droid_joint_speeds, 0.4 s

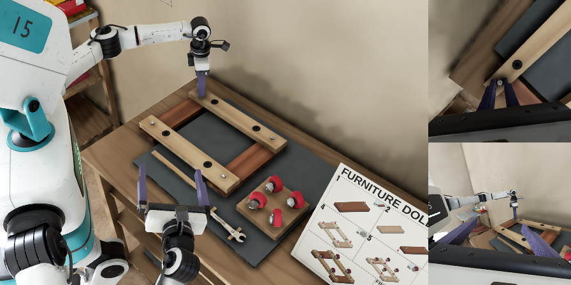R joints 11 57 -8 133 -55 47 -33, 353 -68 255, 15 99 -7, 94 -16 -29, 128. L joints 88 47 -86 54 -93 91 -4, 575 439 59, 0 0 -100, -18 -98 0, 21. Torso joints 296. Base. Camera 247 -741 1076, 21 65 -73, 95 -30 1

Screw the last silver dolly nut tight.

[0.00, 0.00, 0.00, 0.00, 0.00, 0.00, 0.00, 0.00, -0.03, 0.00, 0.05, -0.01, -0.02, 0.01, 2.00, 0.84, 0.000, 0.000, 0.000, 0.000]
